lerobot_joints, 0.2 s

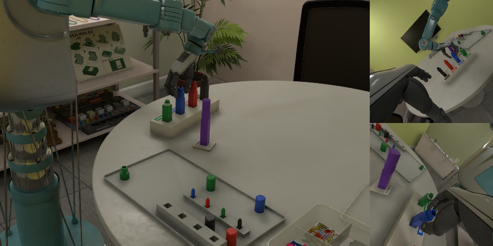R joints 81 18 -104 48 110 -100 -154, 470 -218 124, 0 1 -100, -100 -4 0, 35, tips 14 22 125, 22 72 125, 4 72 125. L joints 68 23 -52 56 100 -69 -64, 592 103 234, 4 -26 -97, -17 95 -26, 96, tips 15 12 123, 21 -106 124, 4 -106 125. Torso joints 352. Base. Camera -444 -1375 747, 56 69 -45, 78 -62 2
{"right_j1.pos": 81.3, "right_j2.pos": 18.5, "right_j3.pos": -103.7, "right_j4.pos": 48.1, "right_j5.pos": 109.8, "right_j6.pos": -100.5, "right_j7.pos": -153.5, "right_grip.pos": 37, "right_thumb_x.pos": 14.5, "right_thumb_y.pos": 21.7, "right_thumb_z.pos": 124.5, "right_index_x.pos": 21.6, "right_index_y.pos": 72.3, "right_index_z.pos": 125.5, "right_middle_x.pos": 3.7, "right_middle_y.pos": 71.9, "right_middle_z.pos": 125.5, "left_j1.pos": 67.8, "left_j2.pos": 23.5, "left_j3.pos": -52.2, "left_j4.pos": 56.2, "left_j5.pos": 100.5, "left_j6.pos": -68.9, "left_j7.pos": -64.4, "left_grip.pos": 100, "left_thumb_x.pos": 15.2, "left_thumb_y.pos": 12.0, "left_thumb_z.pos": 123.1, "left_index_x.pos": 21.2, "left_index_y.pos": -105.7, "left_index_z.pos": 124.2, "left_middle_x.pos": 4.1, "left_middle_y.pos": -106.2, "left_middle_z.pos": 125.3, "t1.pos": 352.4, "forward.pos": 0.0, "left.pos": 0.0, "turn_left.pos": 0.0}

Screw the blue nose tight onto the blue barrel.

{"right_j1.pos": 81.8, "right_j2.pos": 16.8, "right_j3.pos": -105.2, "right_j4.pos": 49.6, "right_j5.pos": 105.4, "right_j6.pos": -102.1, "right_j7.pos": -160.6, "right_grip.pos": 37, "right_thumb_x.pos": 14.6, "right_thumb_y.pos": 21.4, "right_thumb_z.pos": 124.5, "right_index_x.pos": 21.6, "right_index_y.pos": 72.8, "right_index_z.pos": 125.5, "right_middle_x.pos": 3.7, "right_middle_y.pos": 71.9, "right_middle_z.pos": 125.4, "left_j1.pos": 67.8, "left_j2.pos": 23.4, "left_j3.pos": -52.2, "left_j4.pos": 56.2, "left_j5.pos": 100.5, "left_j6.pos": -68.9, "left_j7.pos": -64.4, "left_grip.pos": 100, "left_thumb_x.pos": 15.2, "left_thumb_y.pos": 12.0, "left_thumb_z.pos": 123.1, "left_index_x.pos": 21.2, "left_index_y.pos": -105.6, "left_index_z.pos": 124.2, "left_middle_x.pos": 4.1, "left_middle_y.pos": -106.2, "left_middle_z.pos": 125.3, "t1.pos": 352.3, "forward.pos": 0.2, "left.pos": 0.1, "turn_left.pos": 0.0}
